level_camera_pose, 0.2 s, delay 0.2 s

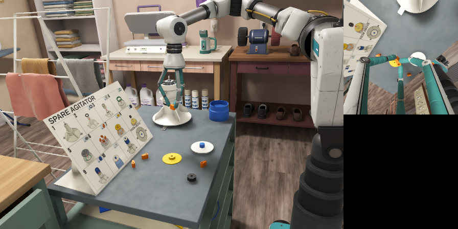R -17 401 1003, -6 99 -9, 97 4 -23, 14, tips 0 -21 199, 1 1 197, -16 9 199. Base. Camera 586, -3 41 91, 100 7 0
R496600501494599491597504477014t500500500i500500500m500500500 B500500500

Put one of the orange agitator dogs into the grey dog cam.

R495589529494599491598504481000t500506499i498499499m506493498
